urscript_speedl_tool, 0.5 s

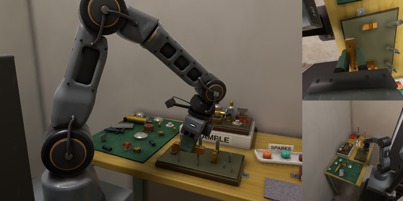R 110 316 680, -26 96 13, 44 0 90, 22. Base. Camera 1261, 0 25 97, 100 1 0

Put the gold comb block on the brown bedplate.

speedl(in_tool([-0.007, 0.000, 0.021, 0.00, 0.00, 0.00]), a=5)
rq_move(218)
set_base([0.000, 0.000, 0.000])
